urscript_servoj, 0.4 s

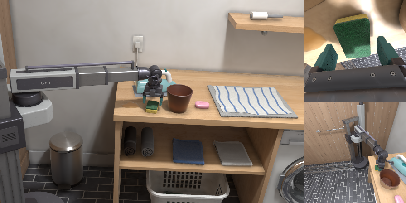R joints 17 133 148 0 -90 -64, 702 -197 53, 0 0 -100, 74 -68 0, 86. Torso joints 686. Base. Camera -384 -1701 1077, 51 71 -48, 83 -55 7
servoj([0.2945, 0.133, 0.148, 0.0034, -1.5694, -1.1212])
rq_move(22)
set_torso([0.686])
set_base([0.000, 0.000, 0.0000])

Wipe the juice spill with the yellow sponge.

set_torso([0.654])
set_base([0.000, 0.000, -0.0002])
